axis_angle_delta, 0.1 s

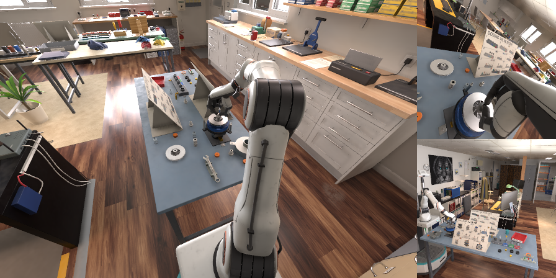R 664 -197 159, 1 -2 -100, 79 62 0, 0, tips 24 52 155, 26 79 157, 9 64 89, -14 61 79, -31 59 73. Base. Head -22 45. Camera 17 124 689, 66 -27 -71, -37 -93 0

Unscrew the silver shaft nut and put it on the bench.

position: 0.1 0.2 -0.2; rotation: 0.05 0.04 1.00 20.5; thumb: 0.2 0.9 -0.4; index: 0.1 -0.8 -0.4; middle: 0.0 0.0 0.0; ring: 0.0 0.0 0.0; little: 0.1 0.0 0.1
base: 0.0 0.0 0.0
